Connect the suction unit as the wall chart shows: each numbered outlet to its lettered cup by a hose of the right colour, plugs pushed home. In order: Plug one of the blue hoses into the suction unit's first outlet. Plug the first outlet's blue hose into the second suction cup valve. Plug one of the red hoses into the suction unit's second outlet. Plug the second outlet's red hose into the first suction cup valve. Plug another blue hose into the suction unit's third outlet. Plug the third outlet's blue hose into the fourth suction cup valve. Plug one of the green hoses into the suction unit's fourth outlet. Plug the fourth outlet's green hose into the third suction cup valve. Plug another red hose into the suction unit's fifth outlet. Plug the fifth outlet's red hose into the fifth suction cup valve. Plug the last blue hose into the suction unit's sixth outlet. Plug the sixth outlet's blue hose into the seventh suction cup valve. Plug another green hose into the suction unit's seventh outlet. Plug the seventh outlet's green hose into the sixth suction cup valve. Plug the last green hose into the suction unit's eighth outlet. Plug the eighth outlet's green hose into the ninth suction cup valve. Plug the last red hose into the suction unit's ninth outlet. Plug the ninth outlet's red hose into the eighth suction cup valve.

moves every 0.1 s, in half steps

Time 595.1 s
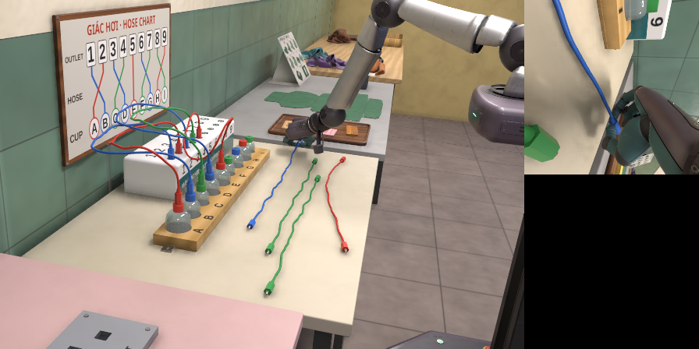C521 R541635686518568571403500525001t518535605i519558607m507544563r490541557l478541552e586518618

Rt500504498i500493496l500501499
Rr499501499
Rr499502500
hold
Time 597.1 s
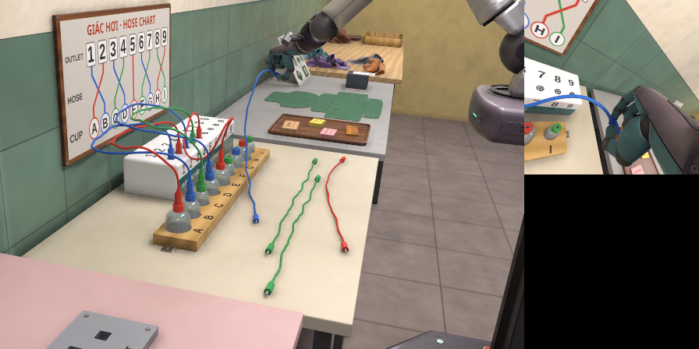C521 R516576656488596524435474571002t518534606i518557608m507545562r490543556l478542551e597473590

R416476387474534538500t501515492i503485489
R417490403474530541500t502517491i504483488
R422506425474524543500t501515492i503485489
R429522448474520546500t501511495i502488492m500501499
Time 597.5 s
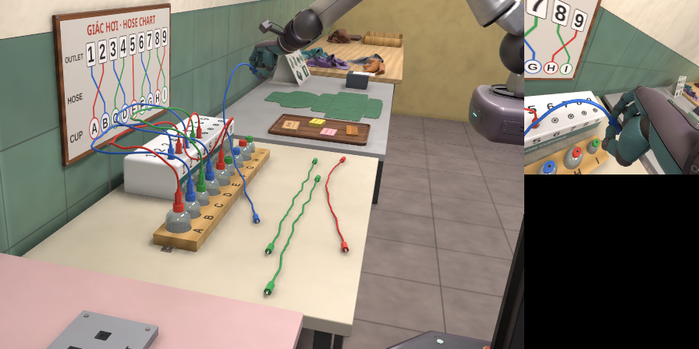C521 R499572635467593513459474587002t518535606i519557608m507545563r490543556l478542551e593475583

R434538472475514548500t501508497i502490494
R441554498475510548500
R443570517472508548500t500510496i502489493
R445584531471506549500t501512494i501487492m500499501
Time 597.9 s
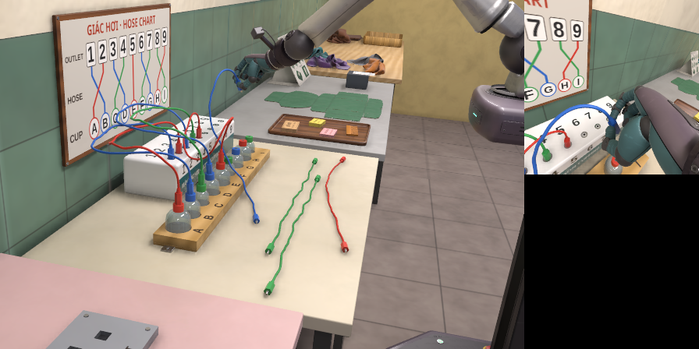C521 R486580632443582503473478594003t517534606i519557608m507546562r490543556l478542551e585484584

R442594539471506549500t501514492i502485490
R437600541472508545500t502516491i504484488
R435598532477508538500t502518490i502482487
R439586518484506527500t503520489i503481485
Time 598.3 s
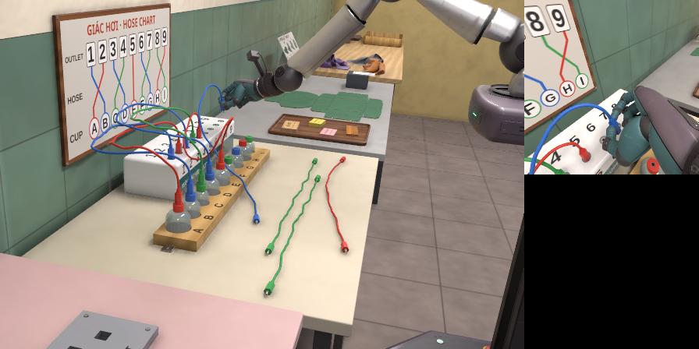C521 R474597638424564494481487597002t517534606i519557608m507545563r490543556l478542551e579505600

R448570507490506516500
R460550503495504510500
R473532499497502505500
R487516500
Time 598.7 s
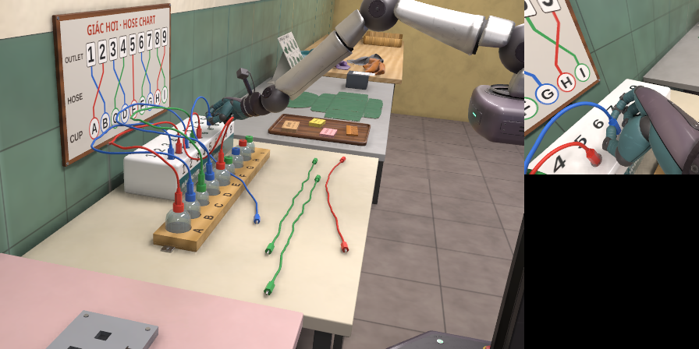C521 R466607638419558493485491598002t517535606i519557608m507545563r490543556l478542551e575521601

Rt502516492i503483488m500500499
Rt502512495i502487491m500501499r500501499l500501499
Rt502508497i502490493
hold
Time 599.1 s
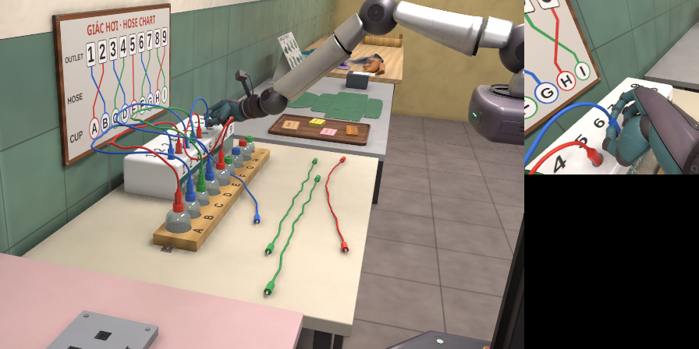C521 R465608638418557492485491598002t517534606i520557608m507546562r490544555l478542550e575523601

Rl501500501
hold
hold
R501498502492508497500m500499501r500499501
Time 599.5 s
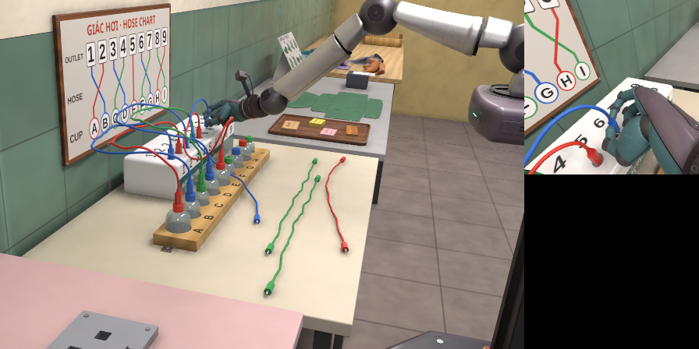C521 R465608639418557492485491598003t517534606i522557608m507546562r490544555l478543550e575523601

R501500502484514493500
R500498500477518491500
R500500500477518491500
R500498500484514493500
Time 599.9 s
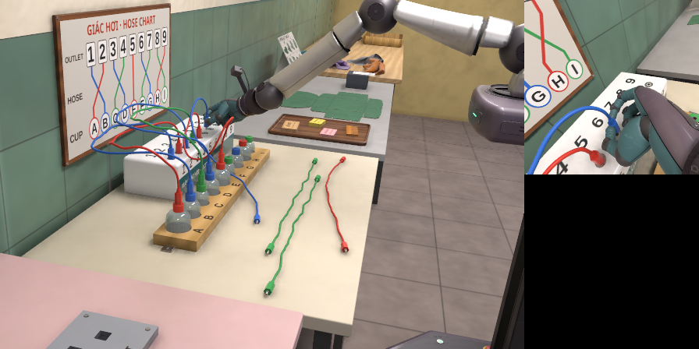C521 R465608639420560493492501600002t517534606i522557608m507545563r490543556l478542551e574521599

hold
hold
R503498500499500498500
hold
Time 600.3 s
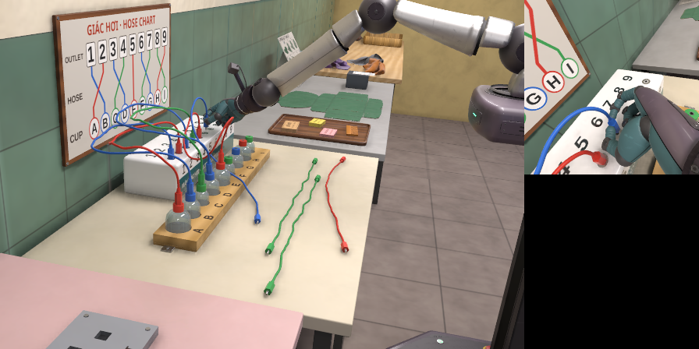C521 R464608639421561494497507600002t517534606i522557608m507545563r490543556l478542551e574521599

R503498500
hold
Rt503509496
hold
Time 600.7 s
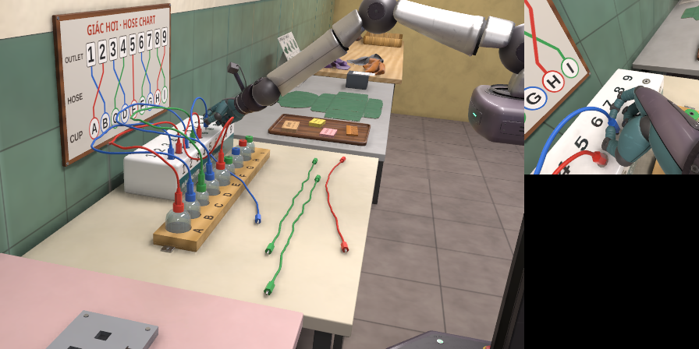C521 R464608639422562493497507600002t518534606i522557608m507545563r490543556l478542551e574521599

hold
hold
hold
hold
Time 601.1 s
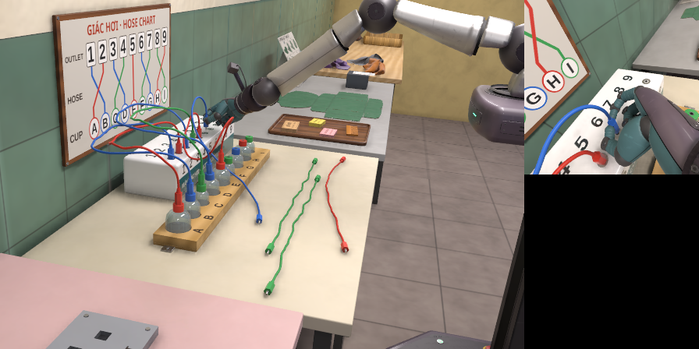C521 R464608639422562493497507600002t519534606i522557607m507545563r490543556l478542551e574521599

hold
hold
hold
hold
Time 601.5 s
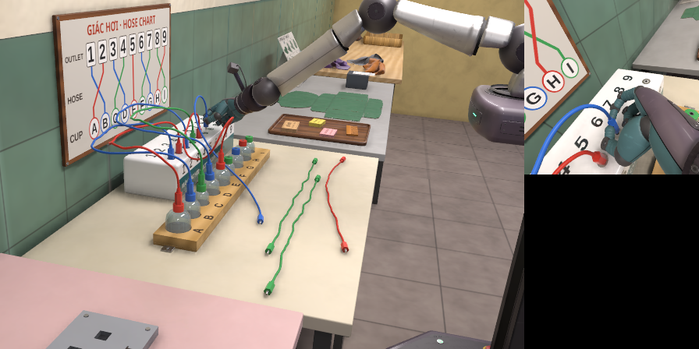C521 R464608639422562493497507600002t519534606i522557607m507545563r490543556l478542551e574521599

hold
R503500500501498502500
R500504500505496503500
R500506500507494502500
R500508500
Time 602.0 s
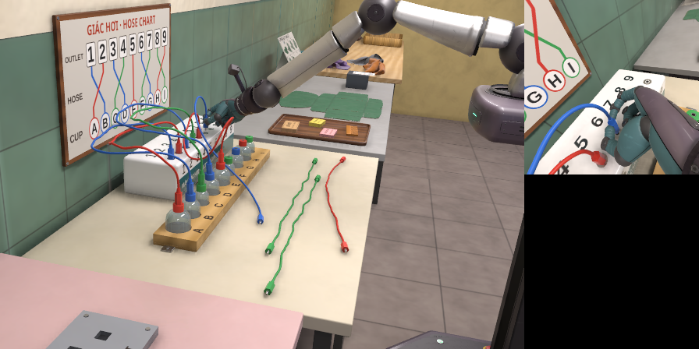C521 R464609639421561493495505600002t519534606i522557607m507545563r490543556l478542551e574522598

R500506500
R503508500
R503506500
R503506500
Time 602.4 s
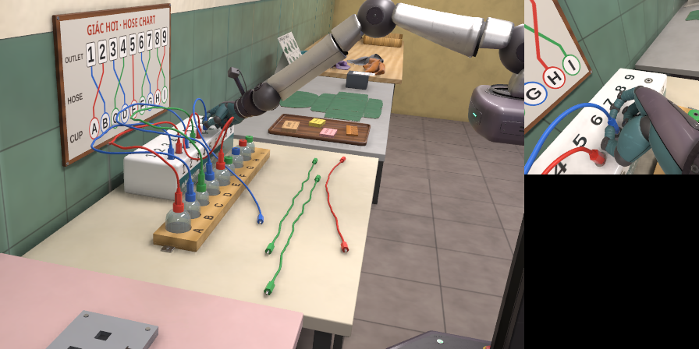C521 R464611639421561493494504600002t519534606i522557607m507545563r490543556l478542551e574524598

R503504500
R503506500
hold
R504506499
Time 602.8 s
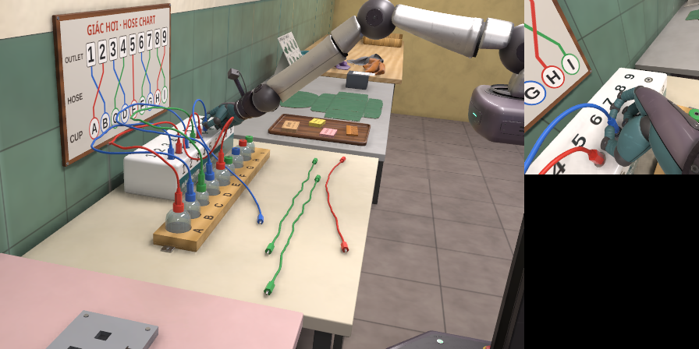C521 R464612639421561493494504600002t519534606i522557607m507545563r490543556l478542551e574525598

R504506499t502512495i499488493
Rt503514493i500486491
Rt503516492i500484489
R503498500t502519490i500482487
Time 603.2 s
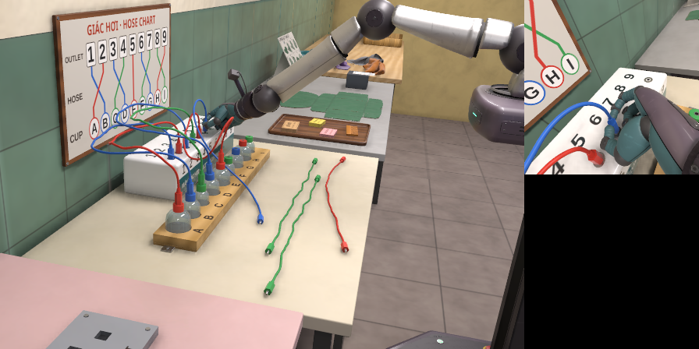C521 R464612639421561493494503600002t520534606i520557607m507545563r490543556l478542551e574525599

R503500495t502520489
Rt502519489
hold
Ri504481486
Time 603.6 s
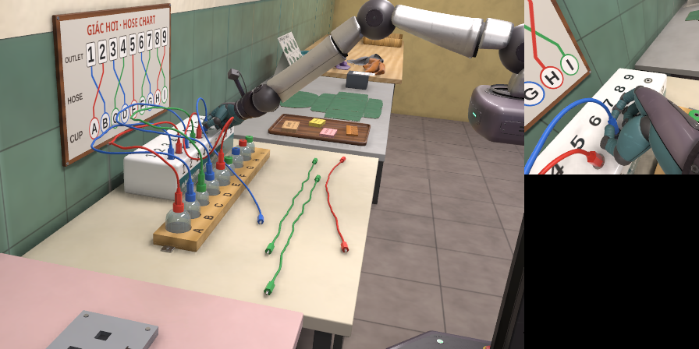C521 R464612640421561493494503600001t520535606i519558608m507545563r490543556l478542551e574525599

hold
hold
hold
hold
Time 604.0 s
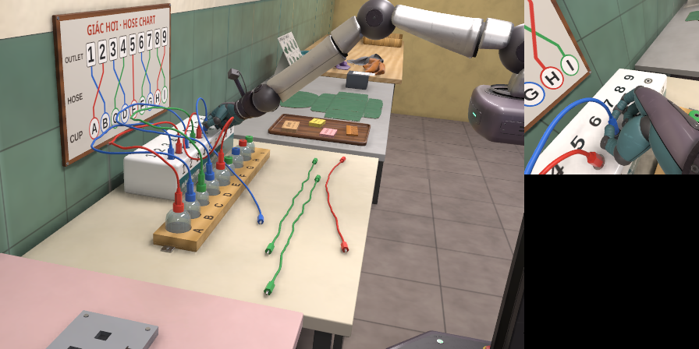C521 R464612640421561494494503600001t520535606i518558608m507545563r490543556l478542551e574525599

R502502490504500499500
R502502487513500497500
R503502485520500496500
R503502485523500496500
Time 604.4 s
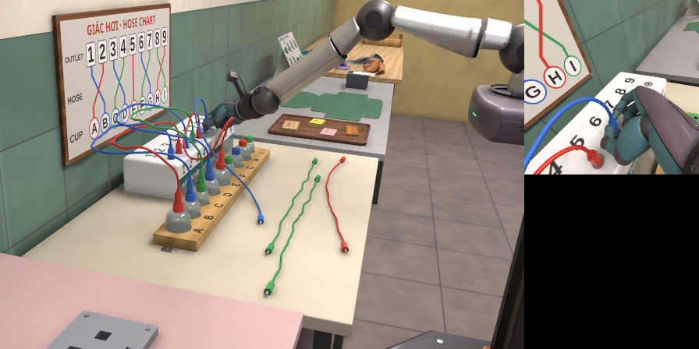C521 R464611639422562499495495600001t520535606i518558608m507545563r490543556l478542551e573526597

R504504486517500496500
R504508489511498498500
R505512490
R505516490503500500500
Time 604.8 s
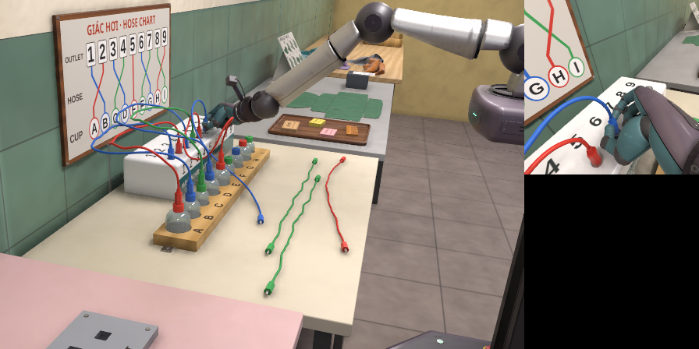C521 R464611639422563503494487599001t520535606i518558608m507545563r490543556l478542551e572527594

R505518490503500500500
R505520490504500499500
R504522489t500518490i505480485
R504522489
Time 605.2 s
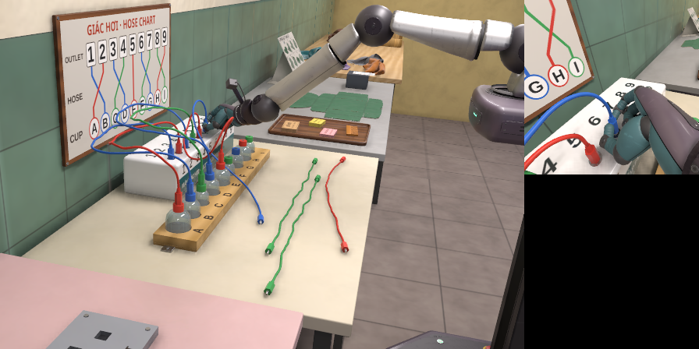C521 R464613639422562506494484599001t521536605i518558608m507545563r490543556l478542551e572529593

R504524489
R505524490
R505526490
R505528490t499517491
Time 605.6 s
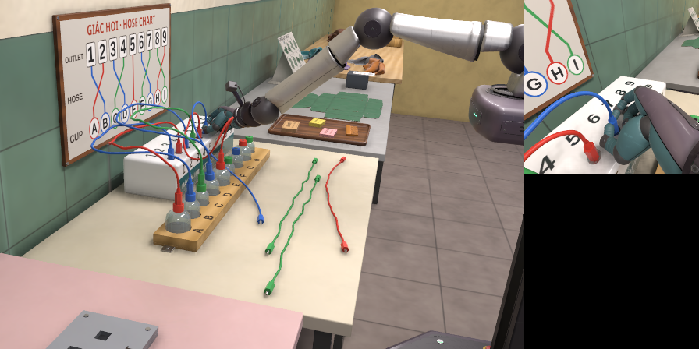C521 R464614639422562506494484599000t521536605i518558607m507545563r490543556l478542551e571530593

R505522490
hold
hold
R507516489t499511495i503486492
R507510489t500502499i501497499
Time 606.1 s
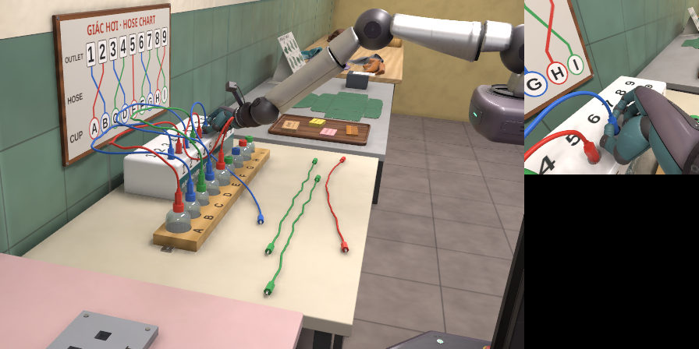C521 R464614639422562506495484599001t521536605i518558607m507545563r490543556l478542551e571531593

Rt500498500i500501500
R509508492t500495501i500503500
R527498495499498498500t499491500i499507499m500500502r500499501l500499501
R551482501500494500500t498492501i499507499m500499506r500500504l501498504
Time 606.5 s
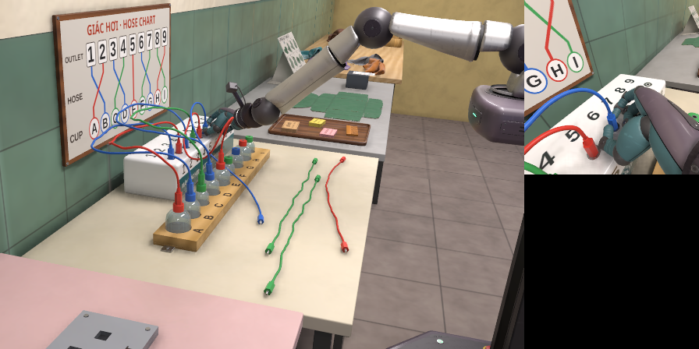C521 R465615638423563505494485599008t521532606i518564608m507545563r490543556l478542551e571529593

R572448517501486502500t497495501i499506499m500498507r500499505l500499503
R582416528504476505500t497498501i500502500m500499507r500497505l501498505
R597400515508464503500m500500506r500498504l500500503
R610406487511454501500i500498500r500499504l500500503
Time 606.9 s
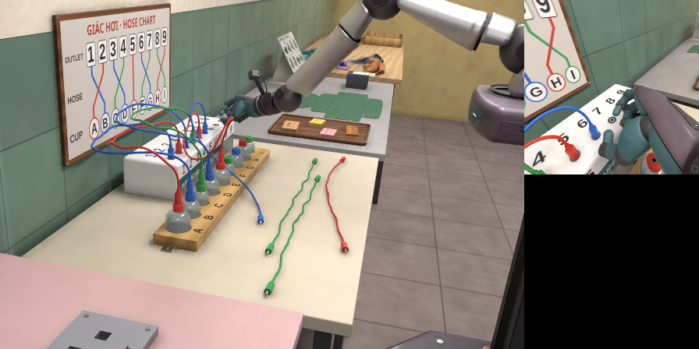C521 R478604641422562497482482597014t518527607i517569607m507543572r490540562l479540556e577510600

R624424451511448498500t499499500l500500502
R628446425510448494500r500500502
R627470402512450490500r500500502
R618488388514450488500l500500501
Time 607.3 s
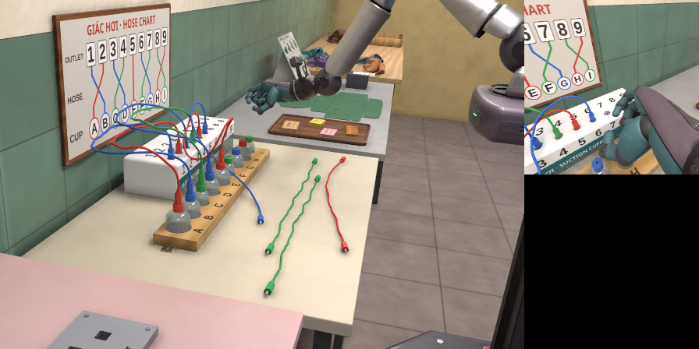C521 R500593629427566480454476586015t517526607i517567607m507544574r490540565l478540558e591491608

R602508376512448487500
R584524367514446485500
R562542360513444484500l501499501
R542556356513444481500
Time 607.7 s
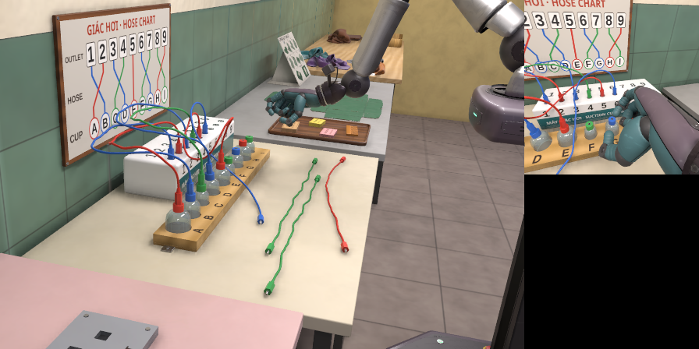C521 R516597607442574465429475565015t517526607i517567607m507544574r490540566l478540559e595485607

R523568354510446478500
R507576357510448478500
R492582362510448475500
R480584369509450474500
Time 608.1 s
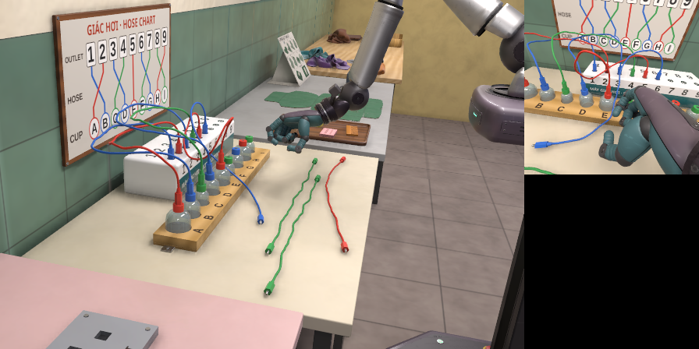C521 R519610581466583455409482538015t517526607i517567607m507544574r490540566l479539560e588491602

R474582380509452474500
R474578390508456475500
R477566406507462478500
R482554421507470484500
